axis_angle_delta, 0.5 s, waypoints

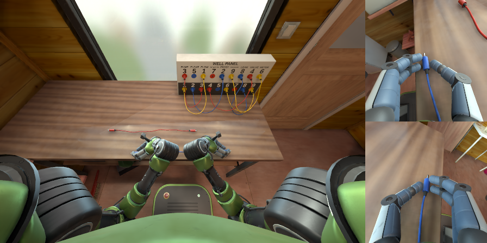R 337 -224 19, -3 -84 -54, -90 -21 38, 12, tips 0 -14 142, 12 14 144, -12 15 144. L 326 238 19, -7 84 -54, 91 -16 -38, 16, tips 0 16 144, 12 -16 146, -12 -18 146. Base. Head 0 56. Camera 102 0 639, 56 0 -83, 0 -100 0

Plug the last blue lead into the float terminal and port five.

right position: -0.1 0.0 -0.4; rotation: 0.15 0.62 0.77 0.7; gripper: 2.3; thumb: 0.0 -0.8 0.4; index: 0.0 0.4 0.2; middle: 0.0 0.4 0.2
left position: 0.0 0.0 -0.4; rotation: -0.30 0.57 -0.76 0.9; gripper: 2.5; thumb: 0.0 0.8 0.3; index: 0.0 -0.2 0.1; middle: 0.0 -0.1 0.1
base: 0.0 0.0 0.0
